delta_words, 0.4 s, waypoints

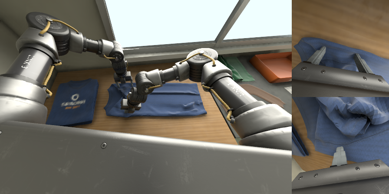R -128 598 235, -43 90 -5, 89 44 12, 0. L -157 600 447, 0 100 -1, 99 0 13, 90. Base. Head 6 60. Camera 616, 0 87 50, 100 0 0

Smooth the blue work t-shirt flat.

R right 1 up 8 away 1 tipaway 0 open 1 L left 1 up 8 away 1 tipaway 0 B500500500 E499500
